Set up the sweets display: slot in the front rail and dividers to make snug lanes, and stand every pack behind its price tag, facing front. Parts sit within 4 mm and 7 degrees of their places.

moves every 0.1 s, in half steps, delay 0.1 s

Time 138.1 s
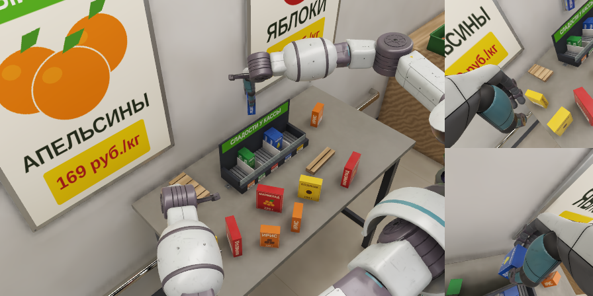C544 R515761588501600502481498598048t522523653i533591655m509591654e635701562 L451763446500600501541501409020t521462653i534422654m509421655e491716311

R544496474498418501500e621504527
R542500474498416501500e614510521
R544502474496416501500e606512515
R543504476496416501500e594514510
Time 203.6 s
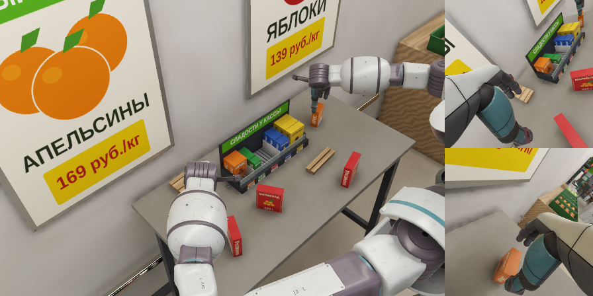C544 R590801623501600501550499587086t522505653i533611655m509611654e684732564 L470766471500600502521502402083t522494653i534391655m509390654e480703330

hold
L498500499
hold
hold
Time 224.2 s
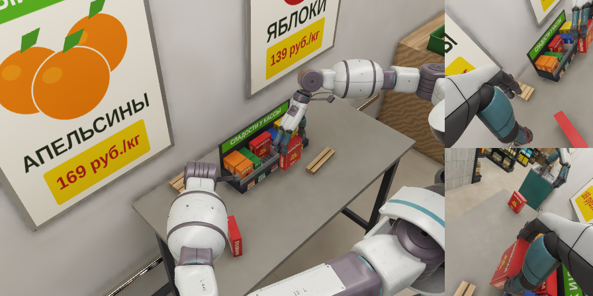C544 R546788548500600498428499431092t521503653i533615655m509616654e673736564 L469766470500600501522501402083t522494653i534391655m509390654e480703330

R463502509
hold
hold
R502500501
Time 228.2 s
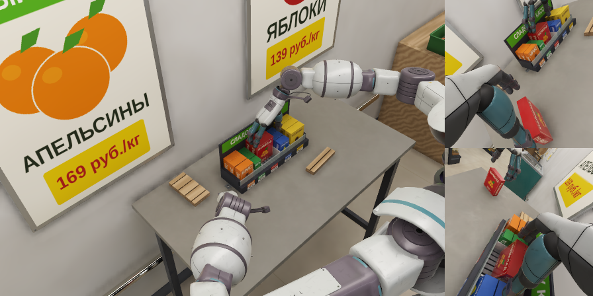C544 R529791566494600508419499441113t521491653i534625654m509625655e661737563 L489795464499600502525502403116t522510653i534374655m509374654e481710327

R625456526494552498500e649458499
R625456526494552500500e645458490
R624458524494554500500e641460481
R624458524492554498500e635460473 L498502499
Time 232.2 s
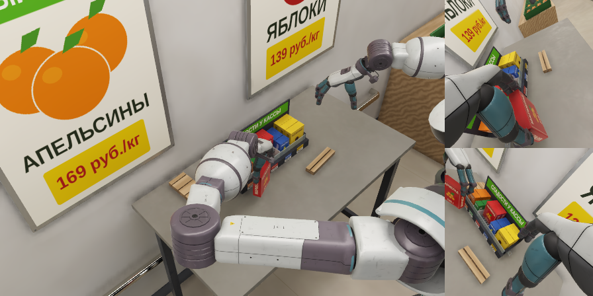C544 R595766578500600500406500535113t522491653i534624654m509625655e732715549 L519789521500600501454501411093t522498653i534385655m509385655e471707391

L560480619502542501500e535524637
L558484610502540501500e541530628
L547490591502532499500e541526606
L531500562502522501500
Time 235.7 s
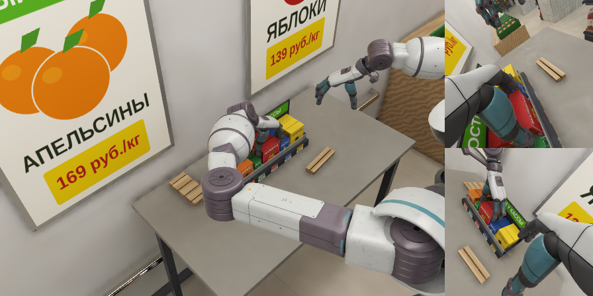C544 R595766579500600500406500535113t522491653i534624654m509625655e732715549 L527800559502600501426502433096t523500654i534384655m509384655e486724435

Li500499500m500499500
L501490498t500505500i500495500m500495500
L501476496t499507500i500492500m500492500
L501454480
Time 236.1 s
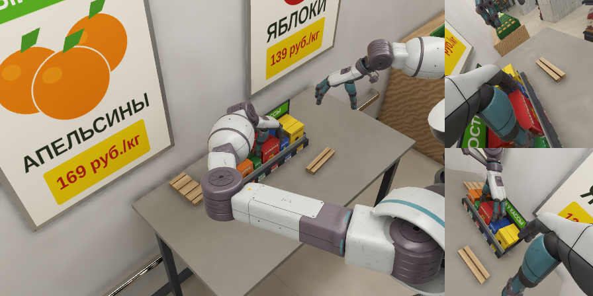C544 R595766579500600500406500535113t522491653i534624654m509625655e732715549 L527799559502600501426502433103t523504653i534380655m509381655e486724435

L503436449i500498500m500497500e471456453
L501428416e458446423
L504432389499500502500e455446404
L506442375e456456391
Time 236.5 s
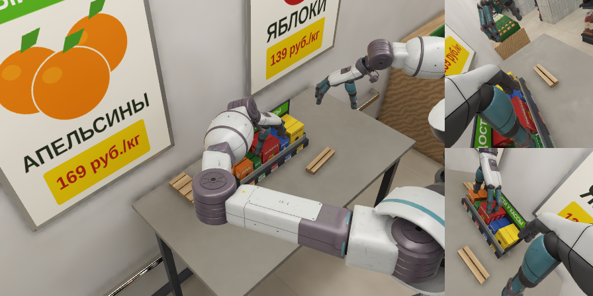C544 R595766579499600500406500535113t522491653i534624654m509625655e732715549 L528786548501600502426502433112t522508653i534376655m509376655e481716426

L507446372t499500500e461462387
L505446371e468464384
L507446372496500499500e475466382
L506448375e482470386
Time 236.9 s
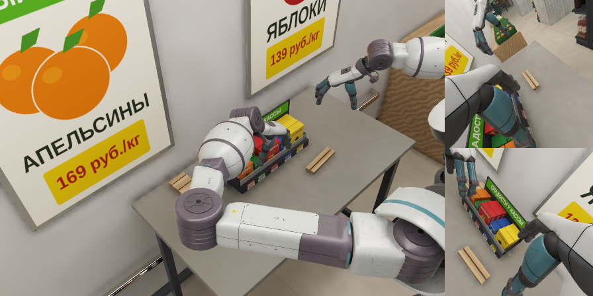C544 R595766579500600500406500535113t522491653i534624654m509625655e732715549 L529774519500600502426501433112t521509653i534376655m509376655e472706397

L505452384e489476392
L504460404e495482410
L503472433
L503486464
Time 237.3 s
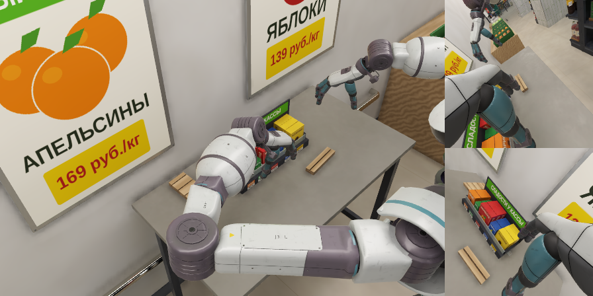C544 R595765578499600500406499535113t522491653i534624654m509625655e732715549 L530766501500600502426501433112t521508653i534376655m509376655e470702381

L501496488
hold
hold
hold
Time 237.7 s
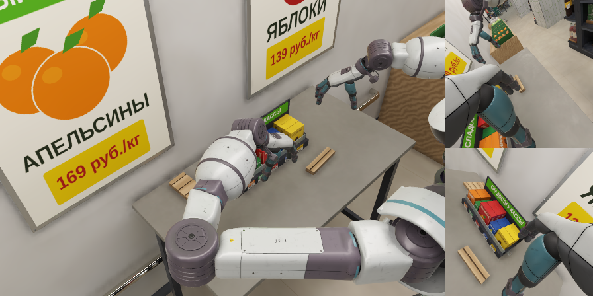C544 R595766579500600500406500535113t522491653i534624654m509625655e732715549 L530765498500600501426501433112t521508653i534376655m509376655e470702376

hold
hold
hold
L500500500
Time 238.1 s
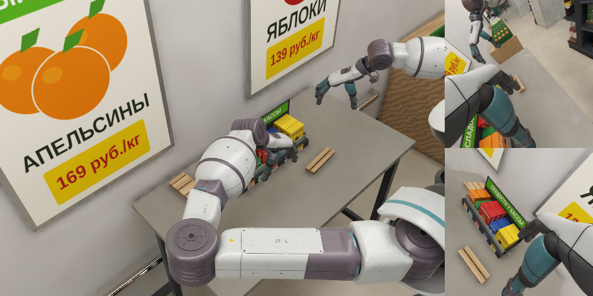C544 R595766578500600500406500535113t522491653i534624654m509625655e732715549 L530765498500600501426501433112t521508653i534376655m509376655e470702377

hold
hold
hold
hold
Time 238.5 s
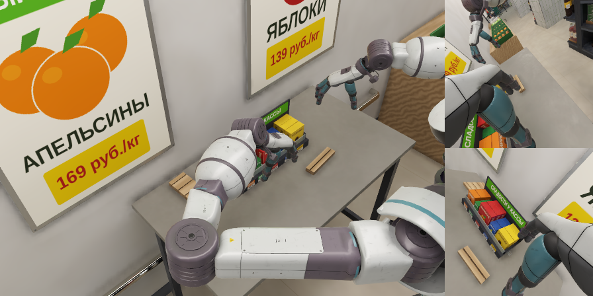C544 R595766579500600500406500535113t522491653i534624654m509625655e732715549 L530765498500600501426501433112t521508653i534376655m509376655e470702376

hold
hold
hold
hold
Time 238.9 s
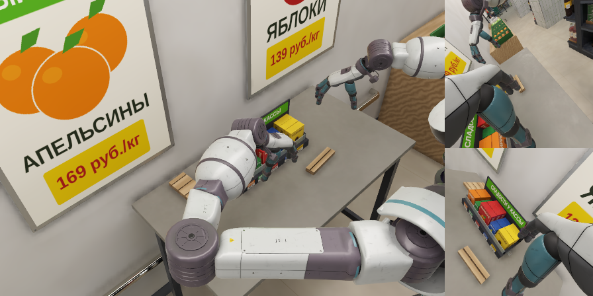C544 R595766579500600500406500535113t522491653i534624654m509625655e732715549 L530765497500600501426501433112t521508653i534376655m509376655e470702376

done
